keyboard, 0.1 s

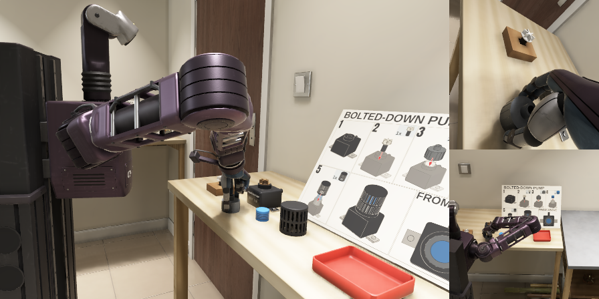R 21 258 756, 0 100 0, 27 0 96, 48, tips 13 8 105, 20 67 105, 5 68 106, -9 36 47, -18 35 43. Base. Camera 1128, 0 16 99, 100 -3 0

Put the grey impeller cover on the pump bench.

> d1 r8 w1 e1 thumb 0 6 0 index 0 -5 0 middle 0 -5 0 ring 0 -1 2 little 0 0 1
